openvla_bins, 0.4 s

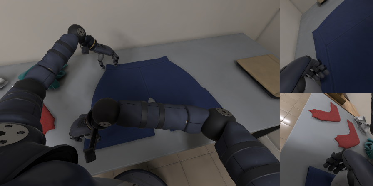R -191 173 486, 0 62 79, -99 -8 6, 50, tips 15 14 124, 21 80 125, 4 79 125, -12 80 122, -27 82 109. L -174 -158 738, 0 62 79, -94 26 -20, 50, tips 15 -14 125, 21 -80 125, 4 -80 125, -12 -80 122, -28 -82 109. Base. Head 22 52. Camera 1327, 0 -62 -79

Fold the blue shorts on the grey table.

128 130 130 128 128 128 133 128 128 128 128 128 128 128 128 128 128 128 128 128 128 128 128 129 130 128 128 128 134 128 128 128 128 128 128 128 128 128 128 128 128 128 128 128 128 128 128 128 128
